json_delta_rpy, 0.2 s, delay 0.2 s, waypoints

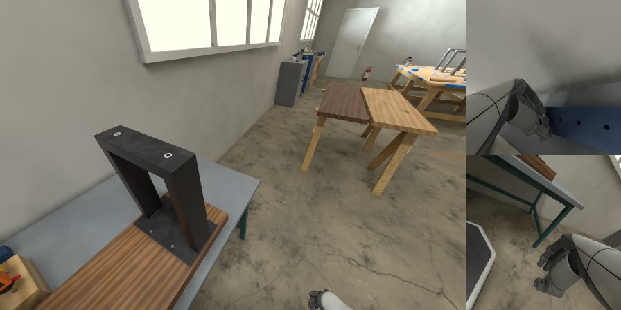R 219 -305 556, 0 0 -100, 91 42 0, 22, tips 15 31 134, 25 70 136, 7 70 135, -11 44 71. L 307 908 698, -22 3 -98, 13 -99 -7, 0, tips 18 -39 122, 19 -61 124, 7 -47 74, -11 -43 66. Base. Head -2 37. Camera 139 -2 1323, 79 -3 -61, -4 -100 0

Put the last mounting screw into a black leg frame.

{"right": {"position": {"x": 0.0, "y": -0.1, "z": 0.0}, "thumb": {"thumb_x": 0.2, "thumb_y": -0.5, "thumb_z": 0.0}, "index": {"index_x": 0.2, "index_y": 0.5, "index_z": -0.7}, "ring": {"ring_x": 0.0, "ring_y": 0.0, "ring_z": -0.8}}, "left": {"position": {"x": -0.4, "y": -0.4, "z": 17.4}, "thumb": {"thumb_x": 0.0, "thumb_y": -3.0, "thumb_z": -1.0}, "index": {"index_x": 0.1, "index_y": 2.9, "index_z": -2.0}, "middle": {"middle_x": 0.0, "middle_y": 0.0, "middle_z": -1.7}, "ring": {"ring_x": 0.0, "ring_y": -1.3, "ring_z": -1.2}}, "base": {"forward": -0.1, "left": 0.4, "turn_left": 0.0}}
